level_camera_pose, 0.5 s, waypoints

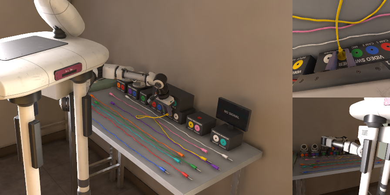R 171 833 1733, 28 93 24, -64 -1 77, 26. Base. Camera 1729, 2 40 92, 100 -6 0
R543708683528593524436499577026 B500500500

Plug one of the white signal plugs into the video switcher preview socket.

R537701682528593525436499577000
